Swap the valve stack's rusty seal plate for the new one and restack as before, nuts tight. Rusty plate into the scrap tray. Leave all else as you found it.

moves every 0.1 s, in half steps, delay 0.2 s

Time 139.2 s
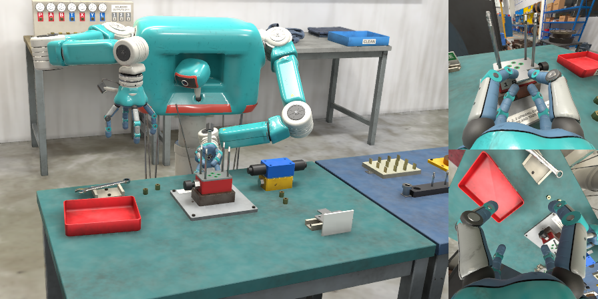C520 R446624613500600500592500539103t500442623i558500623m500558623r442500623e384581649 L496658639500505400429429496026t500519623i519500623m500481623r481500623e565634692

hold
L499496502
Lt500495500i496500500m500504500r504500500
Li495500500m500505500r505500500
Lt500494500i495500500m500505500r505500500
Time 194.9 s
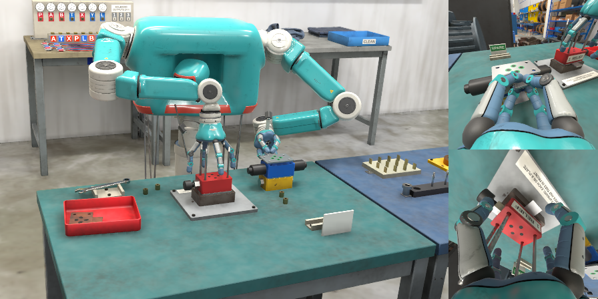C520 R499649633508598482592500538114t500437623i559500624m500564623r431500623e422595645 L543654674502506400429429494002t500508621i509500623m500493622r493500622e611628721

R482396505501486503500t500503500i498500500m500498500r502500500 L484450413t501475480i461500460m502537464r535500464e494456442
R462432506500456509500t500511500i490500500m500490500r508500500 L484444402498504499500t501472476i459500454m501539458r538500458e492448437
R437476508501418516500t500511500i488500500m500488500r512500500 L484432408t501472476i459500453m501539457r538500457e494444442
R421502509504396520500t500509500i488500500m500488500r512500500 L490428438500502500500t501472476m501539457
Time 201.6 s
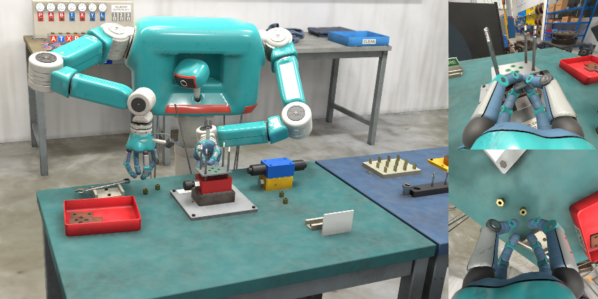C520 R449663638500600500411500454022t500482623i518500623m500517623r483500623e379597653 L496656637503504400428431495002t500508622i509500623m500493622r493500622e564635690

L497500501t500501500i501500500m500499500r499500500
Lt500502500i503500500m500498500r498500500
Lt500503499i503500499m500497499r497500499
L499498502t500505499i506500499m500494499r494500499
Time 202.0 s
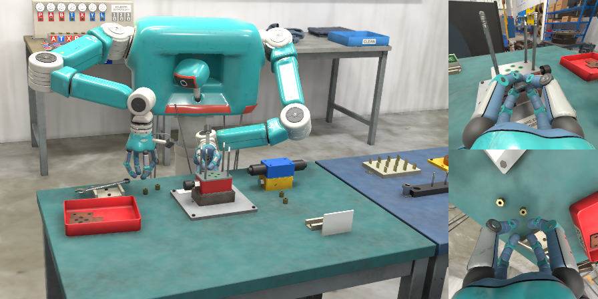C520 R449663638500600500411500454022t500482623i518500623m500517623r483500623e379597653 L496658637503504400428430495006t500510623i510500623m500491623r491500623e564635690

Lt500509500i509500500m500489500r489500500
Lt500510500i509500500
Lt500505501i505500501m500494501r494500501
hold
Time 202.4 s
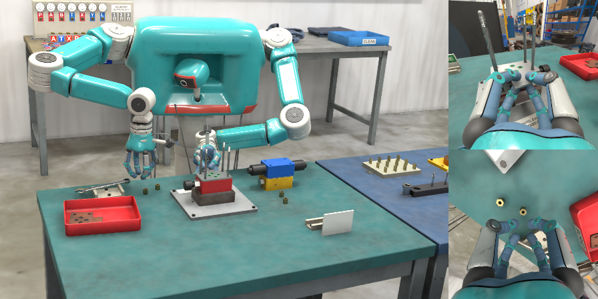C520 R449663638500600500411500454022t500482623i518500623m500517623r483500623e379597653 L496658637502504400428431495020t500517622i517500623m500484622r484500622e564636691

Lt500499501
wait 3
L501496521
L504492539504500502500t500504500i504500500m500496500r496500500
L517482543517498506500t500513500i512500500m500487500r487500500
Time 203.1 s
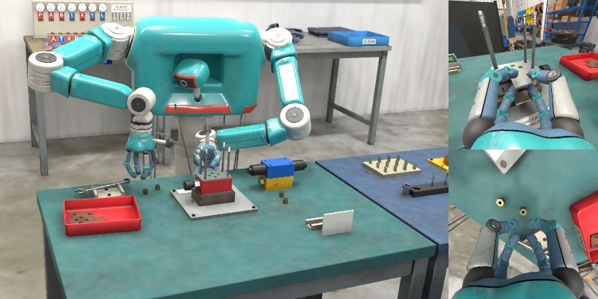C520 R449663638500600500411500454022t500482623i518500623m500517623r483500623e379597653 L496658637503504400428431495027t500520623i520500623m500480623r480500623e564636691

L533470538533498509500t500520500i520500500m500479500r479500500
L546462529548496511500t500525500i526500500m500474500r474500500
L551458522553496514500t500527500i529500500m500472500r471500500
L552456520555494515500m500479500
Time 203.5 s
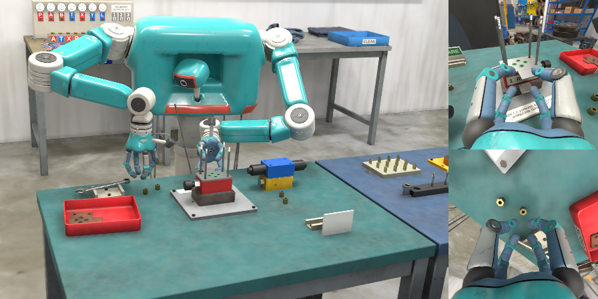C520 R449663638500600500411500454022t500482623i518500623m500517623r483500623e379597653 L500654646503521402432429483055t500535624i533500624m500467623r467500623e572635692

L554456521556492513500t500512499
L557462520554490512500
L561470520554490512500
L568478521553490510500e552462502
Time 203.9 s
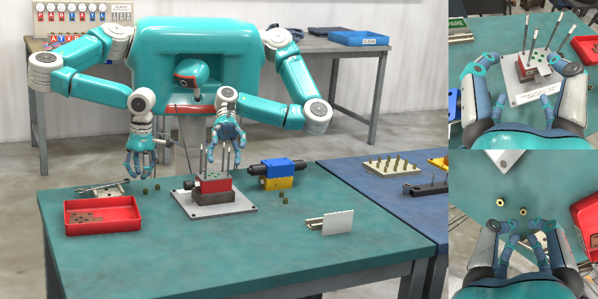C520 R449663638500600500411500454022t500482623i518500623m500517623r483500623e379597653 L512646650502558419441435452101t500558623i557500624m500443624r443500623e582630693

L572486521551490509500e564440499
L576492518552488507500e570432507
L577500519552486507500e569432517
L577502521553486505500e566428520
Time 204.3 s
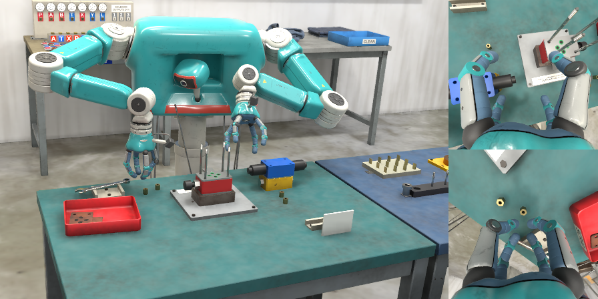C520 R449663638500600500411500454022t500482623i518500623m500517623r483500623e379597653 L527643655501584446450454427103t500559623i558500624m500442623r442500623e595619695

L575504520553486505500e558430523
L567502516551486504500e541440517
L555502515547486503500e524454509
L531500510530492501500e510474502
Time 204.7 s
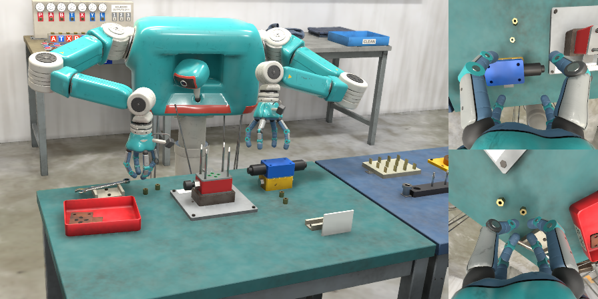C520 R449663638500600500411500454022t500482623i518500623m500517623r483500623e379597653 L543644659501598482459484410103t500559623i558500624m500442623r442500623e608605699

hold
hold
L499496502500500500500
hold
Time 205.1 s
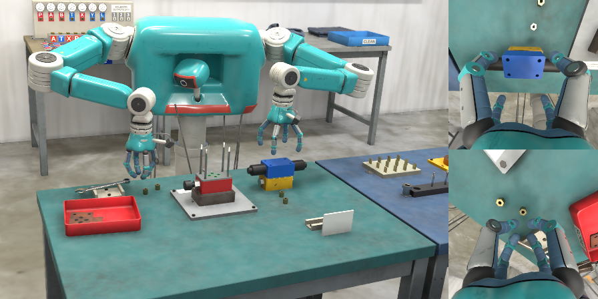C520 R449663638500600500411500454022t500482623i518500623m500517623r483500623e379596653 L549645661500600500464500407103t500559623i558500624m500442623r442500623e609602700

hold
L498524504500502500500
L497550505500504500500
L497562505500504500500
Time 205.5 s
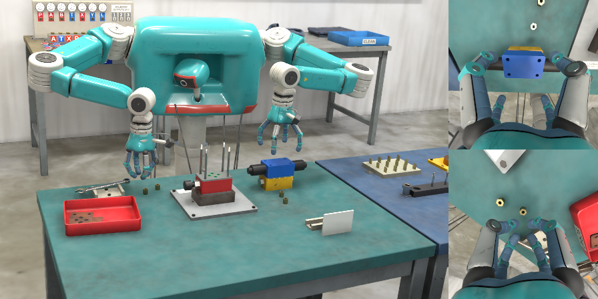C520 R449663638500600500411500454022t500482623i518500623m500517623r483500623e379596653 L549645661500600500464500407103t500559623i558500624m500442623r442500623e609603700

L498562504
L498560504500502500500
L499556502
L501552503
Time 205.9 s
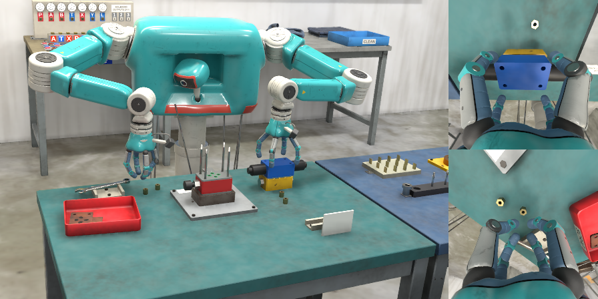C520 R449663638500600500411500454022t500482623i518500623m500517623r483500623e379597653 L548659662500600500462500408103t500559623i558500624m500442623r442500623e608609702

L499546502
L499528502
hold
hold
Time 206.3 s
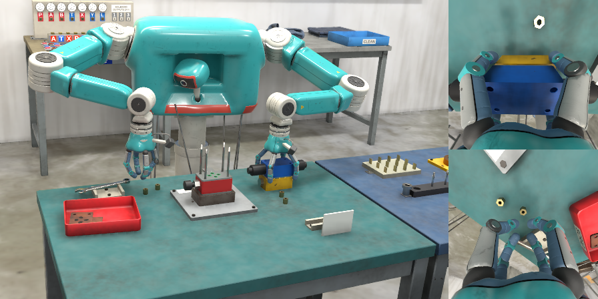C520 R449663638500600500411500454022t500482623i518500623m500517623r483500623e379597653 L548670662500600500461500408103t500559623i558500624m500442623r442500623e607614703

Lt500494500i497500499m500503499r505500500
Lt500493500i496500499m500504499r506500500
Li496500500m500504500
Li495500500m500506500r506500500
Lt500503500i494500500m500506500r506500500
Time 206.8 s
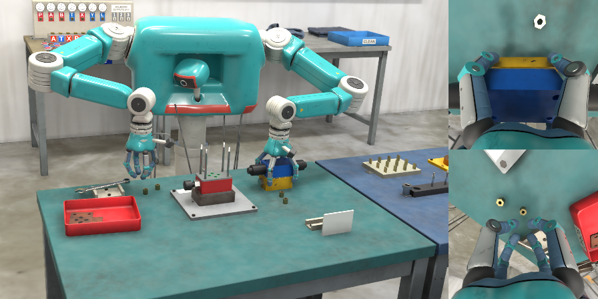C520 R449663638500600500411500454022t500482623i518500623m500517623r483500623e379596653 L548670662500600500461500408095t500554623i555500623m500445623r446500623e607614703

Lr506500500
Li500500501m500505500r506500500
Li501500500m500506500r505500500
Lr505500500
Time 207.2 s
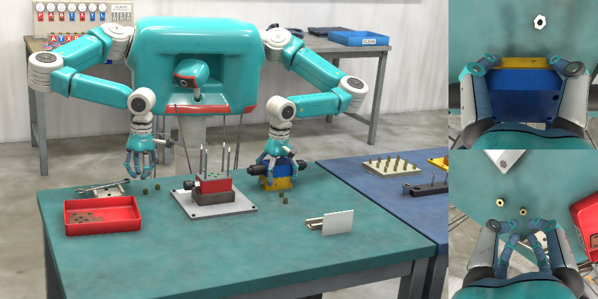C520 R449663638500600500411500454022t500482623i518500623m500517623r483500623e379597653 L548670662500600500461500408091t500555623i551500623m500451623r452500623e607614703

Lm500505500r505500500
Lm500505500r505500500
Lt500489500i490500500m500509499r509500499
Lt500473497i467500495m500530492r530500492
Lt500460491i449500483m500546479r546500479
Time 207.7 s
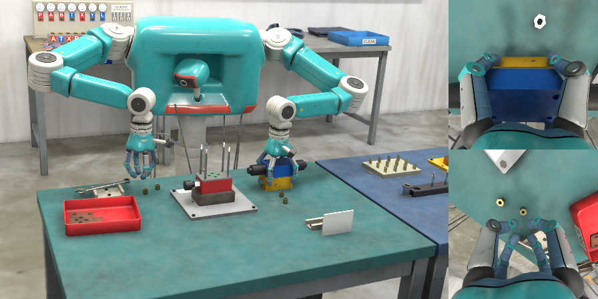C520 R449663638500600500411500454022t500482623i518500623m500517623r483500623e379597653 L548670662500600500461500408087t500556623i553500623m500456623r457500623e607614703

Lt500459488i445500477m500551473r550500472
hold
Lm500549473
Lm500548474r549500473
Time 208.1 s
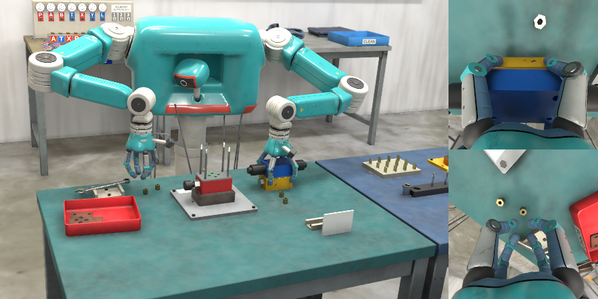C520 R449663638500600500411500454022t500482623i518500623m500517623r483500623e379597653 L548671662500600500461500408076t500549623i549500623m500459622r460500623e607614703

hold
L500494500
L500486500
L500476500
L500466500
L498456499
L495438497
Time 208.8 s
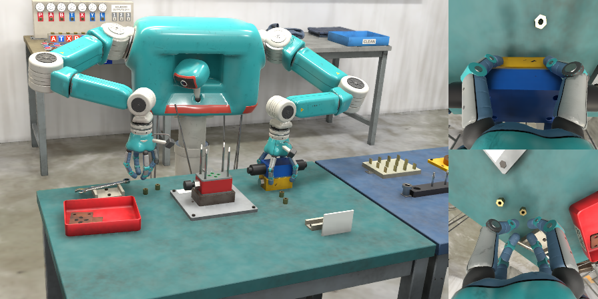C520 R449663638500600500411500454022t500482623i518500623m500517623r483500623e379597653 L548669662500600501461501408076t500549623i549500623m500459623r460500623e607613703

L492428494i447499477m499549474r549499473
L491420491i447499477m499549474r549499473
L489414490i447498477m499549474r549499473
L488406488i447498477m499549474r549498473
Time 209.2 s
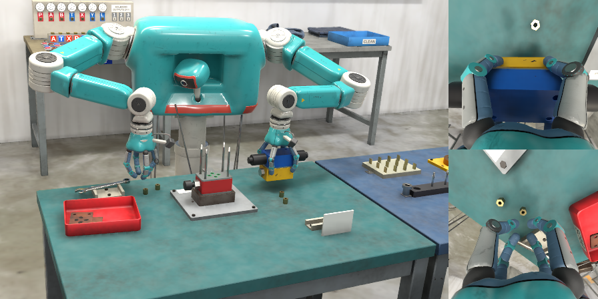C520 R449663638500600500411500454022t500482623i518500623m500517623r483500623e379596653 L548659661500600500461500408076t500549623i549500623m500459623r460500623e607607700

L488404488i447498477m499549474r549498473e492450474
L487406485i447498477m499549474r549498473e492440474
L483410479i447498477m499549474r549498473e489428473
L477416469i447498477m499549474r549498473e478424467
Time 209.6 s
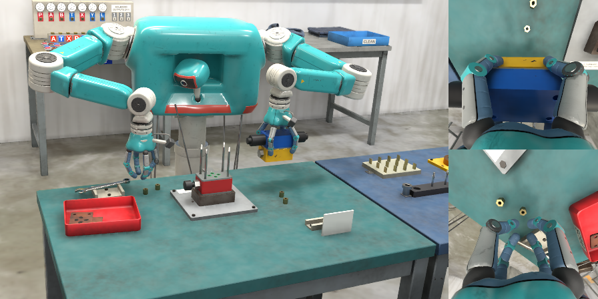C520 R449663638500600500411500454022t500482623i518500623m500517623r483500623e379597653 L545641658500600500461500408076t500549623i549500623m500459623r460500623e606597695

L468422460498500499500i447498477m499549474r549498473e468440465
L464432454i447498477m499549474r549498473e458452462
L462444453i447497477m499549474r549498473e455446463
L468458460i447497477m498549474r549497473e461458470
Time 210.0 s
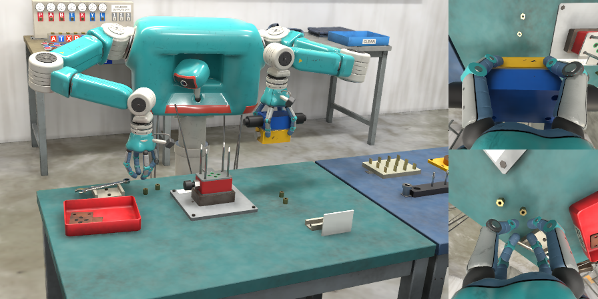C520 R449663638500600500411500454022t500482623i518500623m500517623r483500623e379596653 L540627650500600500461500408076t500549623i549500623m500459623r460500623e599585687

L474466470i447497477m498549474r549497473e466478477
L487474485i447497477m498549474r549497473e481488489
Li447497477m498549474r549497473e495496496
L499488502i447497477m498549474r549497473
